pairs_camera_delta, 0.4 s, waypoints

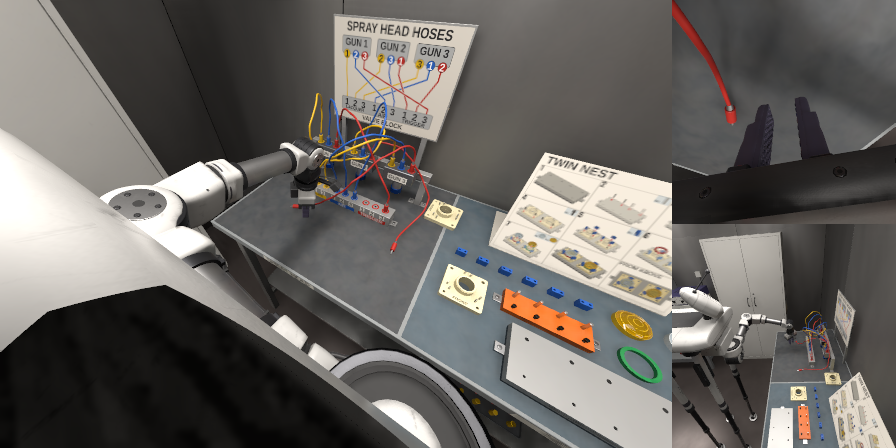R -100 -45 733, -13 58 81, 11 82 -56, 22. Base. Camera 596, 0 -67 -75

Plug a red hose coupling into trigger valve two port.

position x=-60 y=-46 z=+47 rotation rx=+0.1 ry=+4.5 rz=+16.6 | base forward=+0 left=+0 turn_left=+0.0
